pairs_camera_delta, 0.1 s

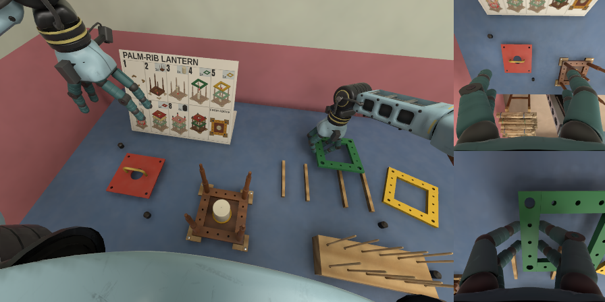R 341 -14 672, -1 62 79, 99 13 -8, 21, tips 18 -18 130, 19 19 131, -19 19 131, -19 -18 131. L -248 -101 404, 0 55 84, 98 14 -10, 112, tips 19 66 131, 19 -66 131, -19 -66 131, -19 66 131. Base. Camera 598, 0 -55 -84

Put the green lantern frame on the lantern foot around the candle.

R: position x=-40 y=-4 z=-49 rotation rx=+0.0 ry=+0.1 rz=+0.2 grip=-15 thumb thumb_x=+0 thumb_y=+20 thumb_z=-9 index index_x=+0 index_y=-33 index_z=-17 middle middle_x=+0 middle_y=-32 middle_z=-17 ring ring_x=+0 ring_y=+32 ring_z=-18 | L: position x=+0 y=+0 z=+0 rotation rx=+0.1 ry=+0.0 rz=+0.0 | base forward=+0 left=+0 turn_left=+0.0
